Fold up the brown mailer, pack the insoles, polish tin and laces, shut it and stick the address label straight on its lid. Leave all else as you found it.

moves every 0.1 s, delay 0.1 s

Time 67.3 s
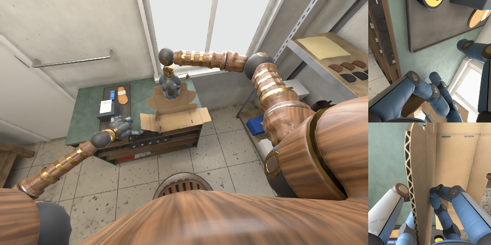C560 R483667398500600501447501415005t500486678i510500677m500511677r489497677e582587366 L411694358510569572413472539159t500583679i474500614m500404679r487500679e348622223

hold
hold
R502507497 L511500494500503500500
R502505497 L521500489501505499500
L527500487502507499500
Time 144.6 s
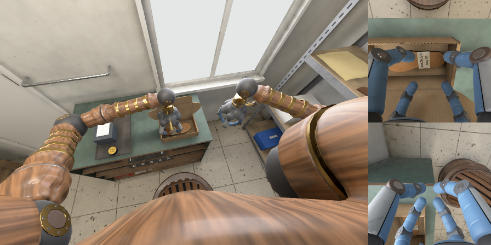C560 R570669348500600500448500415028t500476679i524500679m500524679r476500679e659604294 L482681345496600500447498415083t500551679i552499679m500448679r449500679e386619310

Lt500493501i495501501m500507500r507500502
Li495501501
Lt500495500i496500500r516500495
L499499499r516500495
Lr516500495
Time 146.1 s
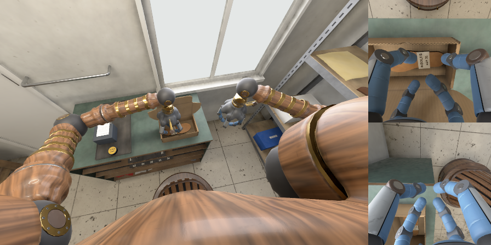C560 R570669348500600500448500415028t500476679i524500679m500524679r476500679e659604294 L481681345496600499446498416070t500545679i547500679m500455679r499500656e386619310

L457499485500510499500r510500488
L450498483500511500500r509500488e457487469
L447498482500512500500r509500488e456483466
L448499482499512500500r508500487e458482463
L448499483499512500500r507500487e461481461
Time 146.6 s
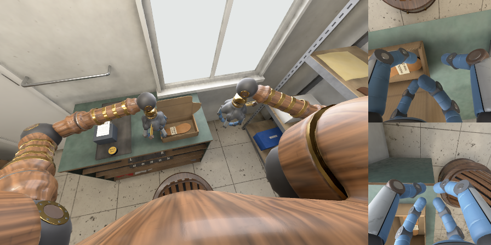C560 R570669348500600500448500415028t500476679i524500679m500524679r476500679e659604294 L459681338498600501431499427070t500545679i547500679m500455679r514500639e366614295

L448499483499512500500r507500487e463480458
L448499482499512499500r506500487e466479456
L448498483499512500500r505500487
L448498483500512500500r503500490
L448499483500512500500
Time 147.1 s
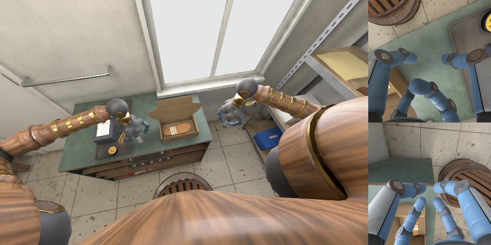C560 R570669348500600500448500415028t500476679i524500679m500524679r476500679e659604294 L431681329499600500416499445070t500545679i547500679m500455679r524500620e346602270

L448499482499512500500r501500497
L448498483499512500500
L448499483500512500500e486472456
L450499483500512500500
L455498485500510500500
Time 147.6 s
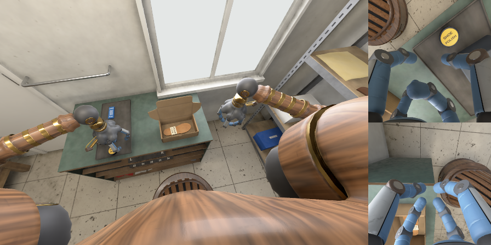C560 R570669348500600500448500415028t500476679i524500679m500524679r476500679e659604294 L402680320500600500406500466070t500545679i547500679m500455679r526500614e335588243

L463499487500508500500
L479499493500505500500
L494499497
hold
hold
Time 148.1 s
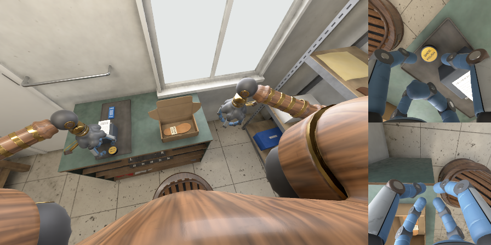C560 R570669348500600500448500415028t500476679i524500679m500524679r476500679e659604295 L386680314500600500402500479070t500545679i547500679m500455679r526500614e333581230

hold
hold
L501499499
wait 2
L501516499
L501532498
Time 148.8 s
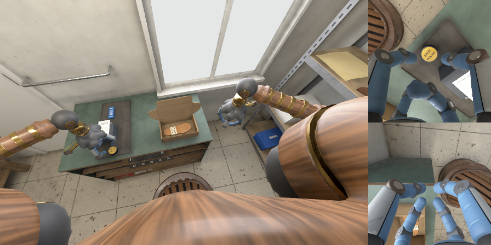C560 R570669348500600500448500415028t500476679i524500679m500524679r476500679e659604295 L387680314500600500402500478070t500545679i547500679m500455679r526500614e333581230

L500539499
L500538499
L500534499
L500528499
L501518499
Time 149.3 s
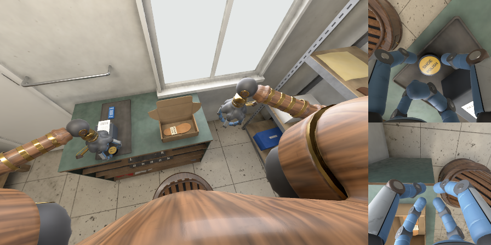C560 R570669348500600500448500415028t500476679i524500679m500524679r476500679e659604295 L387700314500600500402500478070t500545679i547500679m500455679r526500614e335593231

L501509499
hold
L500500499
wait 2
Lt500496502m500504501
hold
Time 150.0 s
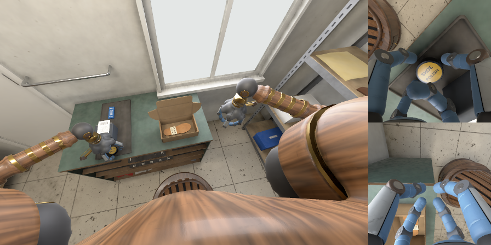C560 R570669348500600500448500415028t500476679i524500679m500524679r476500679e659604295 L387705314500600500402500478070t500545679i547500679m500455679r526500614e336596231

Lt500496502
Lt500495502m500504501
Lt500495502m500504501
Lt500495501
Lt500495501m500504501
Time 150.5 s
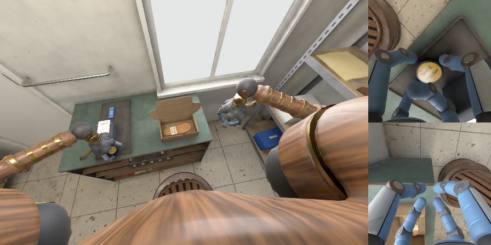C560 R570669348500600500448500415028t500476679i524500679m500524679r476500679e659604295 L387705314500600500402500478059t500539682i547500679m500461681r526500614e336596231

Lt500494501m500504501
Lt500494501
Lt500491499m499504501
Lt500486496
Lt500483493
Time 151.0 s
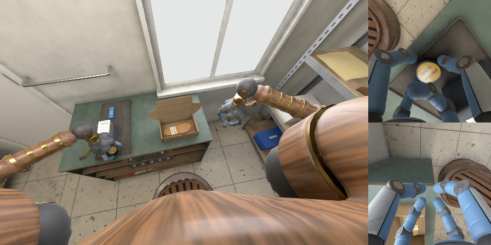C560 R570669348500600500448500415028t500476679i524500679m500524679r476500679e659604295 L386704314499600500402499478054t500536685i547500679m500462683r526500614e336596232

L501502499t500483493m498506499
L501497499t500483493
L501490499t500483493
L501480499t500484492m500510498
L501470499t500484492e495480502
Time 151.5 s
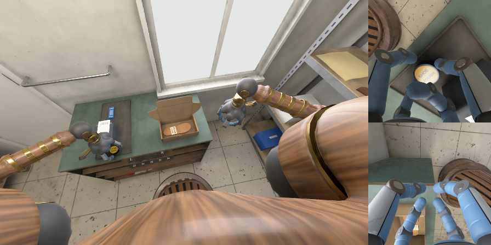C560 R570669348500600500448500415028t500476679i524500679m500524679r476500679e659604295 L387702314500600500402500478052t500527682i547500679m498455686r526500614e336595231

L504460501t500484492m500513497
L509455502
L517461504499502500500
L523472507499503500500
L527486509500505500500
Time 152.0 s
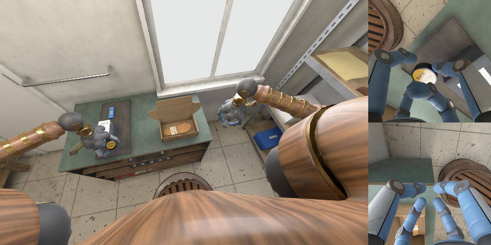C560 R570669348500600500448500415028t500476679i524500679m500524679r476500679e659604295 L391682315500600500402500479051t500520679i547500679m497449687r526500614e333584233

L528496509500508499500
L530499509500509499500
L532499509500509500500
L534500510500509500500
L536500511500509499500
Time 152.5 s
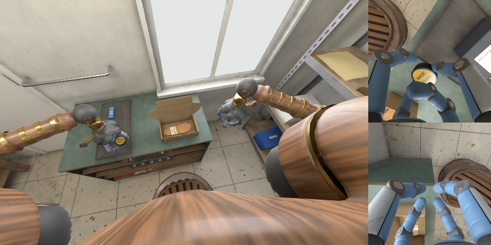C560 R570669348500600500448500415028t500476679i524500679m500524679r476500679e659604295 L406679321500600500400500493051t500520678i547500679m497449687r526500614e335585249

L537499512500509499500e512505541
L539499512501509500500
L541499513501509500500
L543499513500509500500
L545499514500509499500
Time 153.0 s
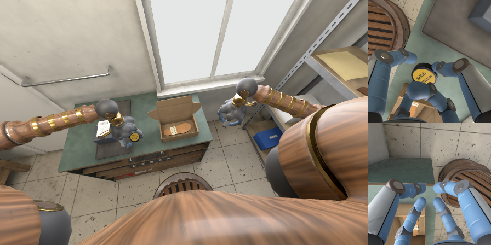C560 R570669348500600500448500415028t500476679i524500679m500524679r476500679e659604295 L427679328500600500401500510051t500520678i547500679m497449687r526500614e342589271

L547499515501509499500
L549499515501509500500
L551500516500509500500e538505550
L553499517500509499500
L556499518501509499500
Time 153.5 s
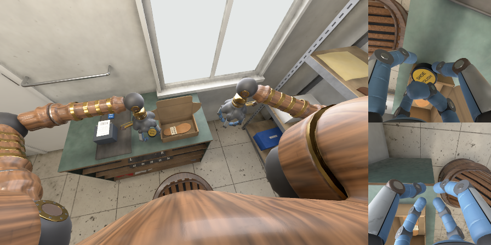C560 R570669348501600500448500415028t500476679i524500679m500524679r476500679e659604294 L454679337500600500404500527051t500520678i547500679m497449687r526500614e359593298

L558500518501509499500
L560499518501509499500e553503542
L561499519501509500500
L562499520501509500500
L557499519501508499500
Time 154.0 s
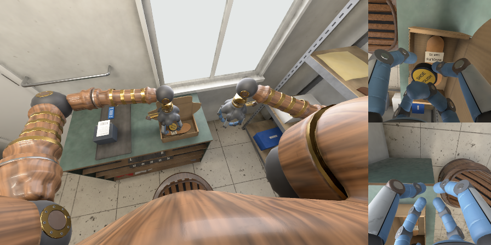C560 R570669347500600500448500415028t500476679i524500679m500524679r476500679e659604294 L486679348499600500410500544051t500520678i547500679m497449687r526500614e386596322

L547499515501507499500e546499521
L526499508
L507498502
hold
hold
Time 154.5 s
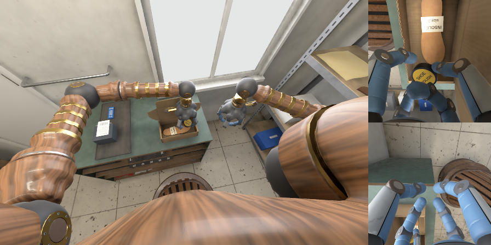C560 R569669347500600500448500415028t500476679i524500679m500524679r476500679e658604294 L506679354499600500415499552051t500520678i547500679m497449687r526500614e405596331

L499500499500500499500
hold
L498506500500501500500
L496519500500502500500
L495530500500502500500
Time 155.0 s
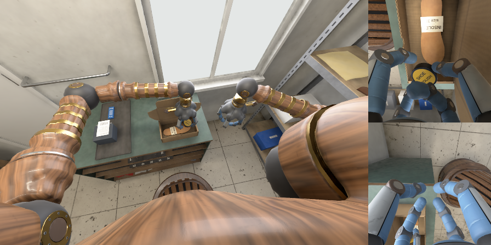C560 R569669347500600500448500415028t500476679i524500679m500524679r476500679e658604294 L506680355500600500415500553051t500520678i547500679m497449687r526500614e405596331

L495535500500502500500e503516495
L497534500e504514496
L499529500
L499521501
L498514503
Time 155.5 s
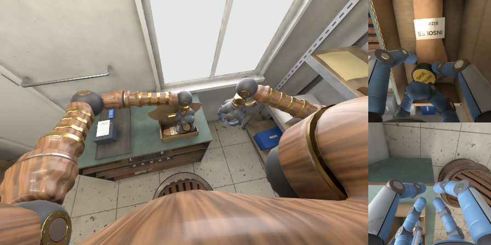C560 R570669347500600500448500415028t500476679i524500679m500524679r476500679e658604294 L505698355500600499417500555051t500520678i547500679m497449687r526500614e407605328

L498507503
L499502501
L499501499501500500500
hold
hold
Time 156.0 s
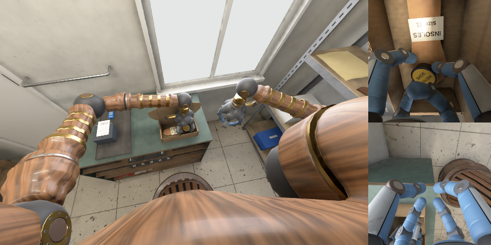C560 R570669348500600500448500415028t500476679i524500679m500524679r476500679e658604294 L504702357501600500417501555051t500519678i547500679m498449687r526500614e407607328

Lt500505499m504496499
Lm505496499
Lt500505499m506496499
Lt500505500m503496499
Lt500502501m499496499
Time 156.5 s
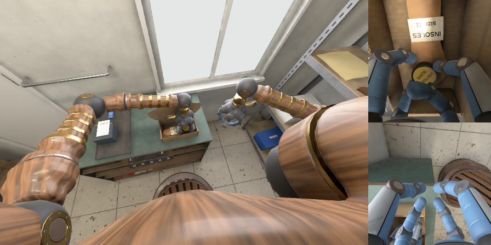C560 R569669347500600500448500415028t500476679i524500679m500524679r476500679e658604294 L504702357500600500417500555059t500524677i547500679m503446686r526500614e407607328

Lt500500502m497496499
Lm497496499
Lm498496499
Lm499496499
Lm499496499
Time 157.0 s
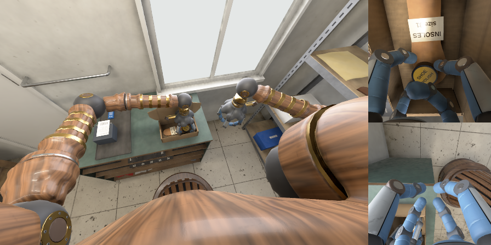C560 R570669347500600500448500415028t500476679i524500679m500524679r476500679e658604294 L504702357500600500417500555065t500525679i547500679m501440685r526500614e407607328

Lm500496499
Lm500496499
Lm500497499
Lm500499499
L499499499m500500499
L498499499m500501499
Lm500502499
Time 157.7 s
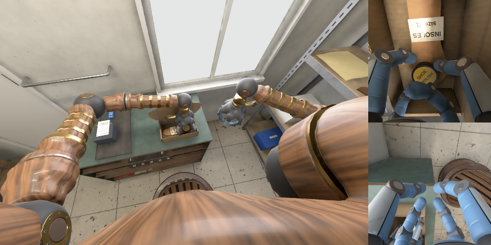C560 R569669347500600500448500415028t500476679i524500679m500524679r476500679e658604294 L504702357500600500417500555071t500525679i547500679m500435683r526500614e407607328

Lm500502499
Lm500502499
Lm500502499
L500495497m500505498
L500487495m500505498
L500475495m500504498
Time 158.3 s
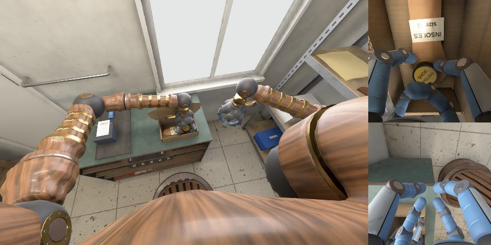C560 R569669347500600500448500415028t500476679i524500679m500524679r476500679e658604294 L504701356500600500417500555065t500525679i547500679m500440680r526500614e406606328

L500464497e497482506
L500458498e498477508
L500457499e498478507
L499467499e499484505
L499484499
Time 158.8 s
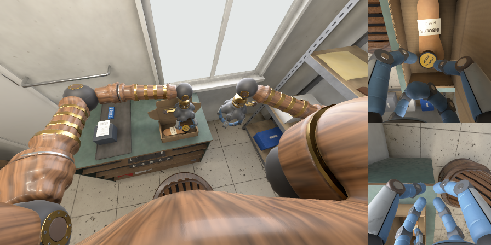C560 R570669347500600500448500415028t500476679i524500679m500524679r476500679e658604294 L504681355500600501416500555062t500525679i547500679m500443679r526500614e404597330

hold
hold
hold
hold
L485499490t500515500i493500500m500517500r463500552
L469498481t500520500i498500500m500511500r431500565
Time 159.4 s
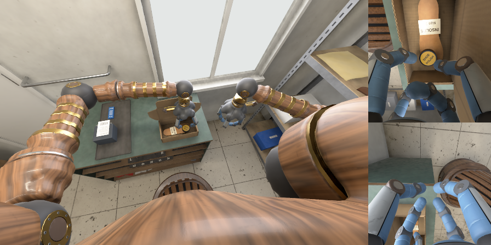C560 R570669347500600500448500415028t500476679i524500679m500524679r476500679e658604294 L504679355500600500417500555062t500525679i547500679m500443679r526500614e404595331

L458497477t500522500i503500500m500505500r429500556
L452497476e455496477
L449498479r476500506e455492475
L447499483r491500501
L445500486499499501500
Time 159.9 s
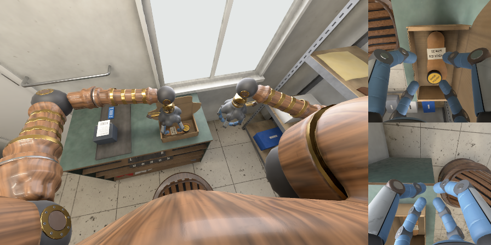C560 R570669347500600500448500415028t500476679i524500679m500524679r476500679e659604294 L482678344501600501416500555078t500549679i549500679m500451679r454500679e382594319

L444500487
L444500487e457488462
L446499488e460486461
L449499488e466487462
L451499490e470488462
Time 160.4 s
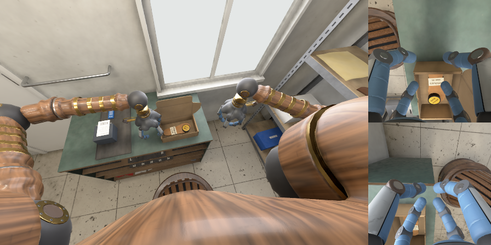C560 R570669348500600500448500415028t500476679i524500679m500524679r476500679e659604294 L450678337500600500416500554079t500550679i549500679m500451679r451500679e354587294

L453500494e474488464
L453500500500499500500e479488467
L453500506e482488470
L452500510e486489474
L452500516e489489479
